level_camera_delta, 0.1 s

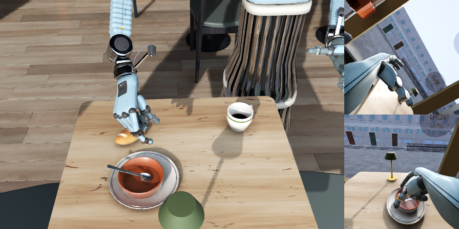R -75 675 651, 58 81 -10, -19 2 -98, 31, tips 16 51 128, 16 127 127, 7 69 82, -9 63 72, -21 61 62. L 406 553 769, -93 -15 -34, -35 2 94, 108, tips 16 -23 126, 25 -155 127, 7 -155 127, -11 -156 122, -28 -156 103. Camera 826, -2 69 72, 100 3 0

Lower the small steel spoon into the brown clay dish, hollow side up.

R503497505499500496499t499500500i500500500m499499500r500500499l501500500 L500500499500500500500
